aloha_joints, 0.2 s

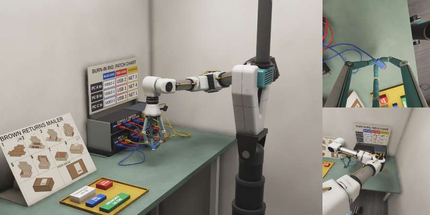R joints 71 31 -80 115 76 -94 -50, 499 -27 111, -2 6 -100, -66 75 6, 13, tips 0 -9 200, 18 8 202, -9 4 201. Torso joints 418. Base. Camera -510 1583 781, 50 -83 -25, -86 -51 0
[1.232, 0.546, -1.395, 1.999, 1.323, -1.633, -0.873, 0.07, 0.000, -0.009, 0.200, 0.018, 0.008, 0.202, -0.009, 0.004, 0.201, 0.418, 0.000, 0.000, 0.000]

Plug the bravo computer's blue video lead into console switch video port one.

[1.249, 0.542, -1.338, 1.957, 1.340, -1.681, -0.521, 0.00, 0.000, -0.002, 0.197, -0.008, -0.001, 0.193, 0.017, 0.000, 0.191, 0.418, 0.000, 0.000, 0.000]
